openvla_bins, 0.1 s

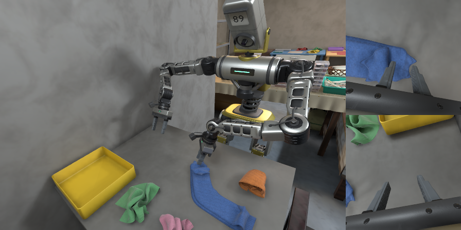R -83 85 952, -24 97 6, -78 -23 59, 60. L 133 225 851, -27 85 45, 7 -45 89, 34. Base. Camera 637, -8 -89 -45

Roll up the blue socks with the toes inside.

128 128 128 128 128 128 138 128 131 130 128 128 128 80 128 128 128
